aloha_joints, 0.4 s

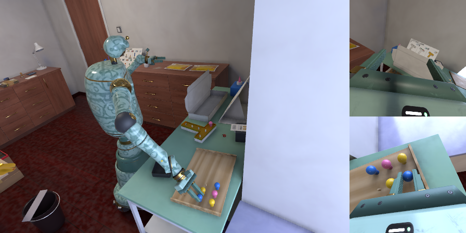R joints 79 96 -131 85 3 -29 -41, 283 -743 45, 44 -55 -71, -78 -63 1, 25. L joints -9 49 41 123 -98 52 -37, 463 409 396, 90 -44 -7, -44 -90 7, 110. Torso joints 349. Base. Camera 81 -1339 882, 20 83 -52, 95 -30 -13
[-0.157, 0.851, 0.709, 2.143, -1.714, 0.906, -0.638, 1.00, 1.380, 1.668, -2.283, 1.489, 0.049, -0.500, -0.708, 0.23, 0.349, 0.000, 0.000, 0.000]

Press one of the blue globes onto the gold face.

[-0.155, 0.852, 0.707, 2.143, -1.715, 0.905, -0.636, 1.00, 1.305, 1.815, -2.031, 1.764, 0.282, -0.610, -1.051, 0.00, 0.349, 0.000, 0.000, 0.000]
